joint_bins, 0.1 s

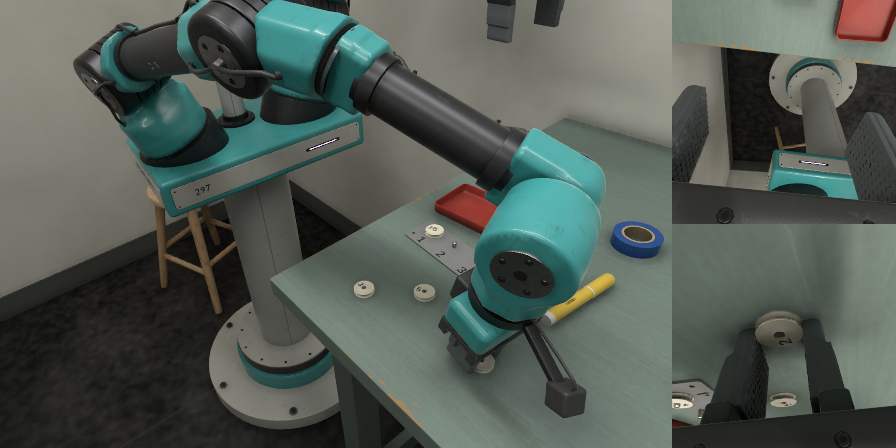R joints -15 75 46 -14 80 25, 770 -56 817, -27 1 -96, -4 -100 0, 27. L joints -9 17 114 -24 56 24, 525 279 1062, 0 0 -100, 0 -100 0, 94. Camera 999 -349 1258, -71 40 -58, 55 83 -9

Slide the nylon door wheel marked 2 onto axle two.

126 124 132 129 128 130 0 128 128 128 128 128 128 255
